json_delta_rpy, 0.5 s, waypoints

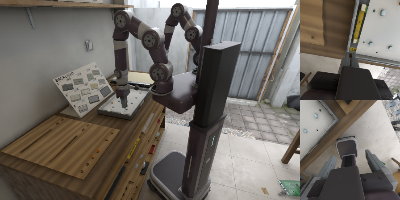R 335 -103 152, 0 0 -100, 0 -100 0, 94. L 275 303 104, -1 1 -100, 51 -86 -2, 7. Base. Camera -485 744 637, 66 -57 -50, -66 -75 -1

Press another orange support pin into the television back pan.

{"right": {"position": {"x": -0.1, "y": -0.4, "z": -0.3}, "rotation": {"roll": 0.1, "pitch": 0.0, "yaw": 0.0}}, "left": {"position": {"x": 53.9, "y": -97.5, "z": -9.1}, "rotation": {"roll": -0.3, "pitch": -0.2, "yaw": -0.1}, "grip": 0.00}}
